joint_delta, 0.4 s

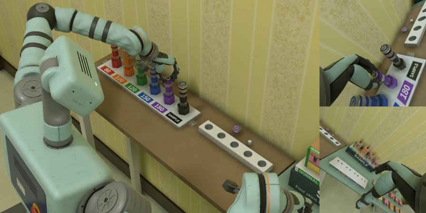R joints 129 134 -83 118 139 -107 47, 317 -471 329, 0 0 -100, 100 0 0, 81, tips 13 -10 103, 18 89 104, 3 90 105. L joints 96 84 -93 113 85 -52 62, 538 268 111, 0 0 -100, -97 23 0, 21, tips 13 -22 104, 20 -56 105, 5 -54 105. Torso joints 224. Base. Camera -212 -875 1237, 39 63 -67, 82 -57 -5

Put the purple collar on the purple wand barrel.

L497499500500496502503485t501492499i499503499m500503499 B500500500
